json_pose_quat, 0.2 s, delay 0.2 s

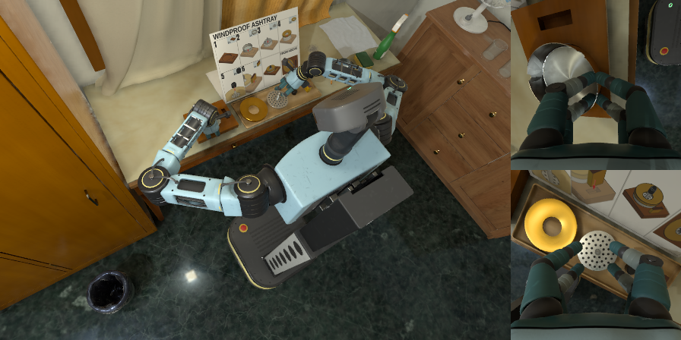R 487 -210 888, 37 20 -91, 48 -88 0, 36, tips 19 -26 131, 19 26 131, -19 26 131, -19 -26 131. L 472 147 825, 19 -21 -96, -97 12 -22, 0, tips 19 5 128, 19 -6 130, -19 -7 131, -19 5 130. Base. Camera -107 453 1903, 28 -31 -91, -52 -85 13
{"right": {"position": [0.487, -0.210, 0.888], "rotation": [0.051, -0.947, -0.240, -0.209], "gripper": 0.036, "thumb": [0.019, -0.026, 0.131], "index": [0.019, 0.026, 0.131], "middle": [-0.019, 0.026, 0.131], "ring": [-0.019, -0.026, 0.131]}, "left": {"position": [0.472, 0.147, 0.825], "rotation": [0.006, -0.648, 0.748, -0.143], "gripper": 0.000, "thumb": [0.019, 0.005, 0.128], "index": [0.019, -0.006, 0.130], "middle": [-0.019, -0.007, 0.131], "ring": [-0.019, 0.005, 0.130]}, "base": [0.000, 0.000, 0.000]}

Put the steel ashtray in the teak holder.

{"left": {"position": [0.471, 0.147, 0.825], "rotation": [0.008, -0.647, 0.748, -0.144], "gripper": 0.004, "thumb": [0.019, 0.010, 0.129], "index": [0.019, -0.011, 0.131], "middle": [-0.019, -0.012, 0.131], "ring": [-0.019, 0.010, 0.130]}, "base": [0.000, 0.000, 0.001]}
